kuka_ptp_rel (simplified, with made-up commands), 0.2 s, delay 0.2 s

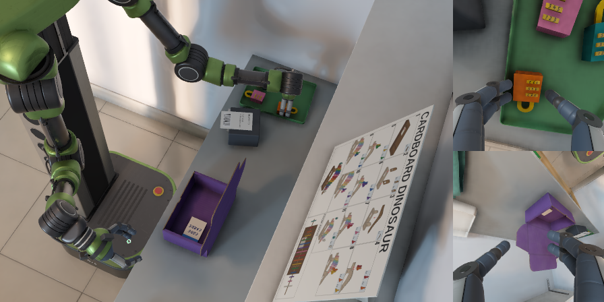R joints 54 -10 137 40 -83 -160, 404 -376 1023, 50 50 -71, -71 70 0, 59, tips 0 -39 145, 12 38 147, -12 38 146. L joints 15 25 68 -40 -90 -94, 586 425 810, 0 0 -100, -20 98 0, 52, tips 0 35 146, 12 -34 146, -12 -34 146. Torso joints 638. Base. Camera 833 -811 2471, -19 49 -85, 91 41 4

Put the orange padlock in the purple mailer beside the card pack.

R: GRIP(60.0)
L: PTP_REL {A1 0.37, A2 -0.01, A3 -0.77, A4 0.00, A5 0.83, A6 0.21}
L: GRIP(52.9)
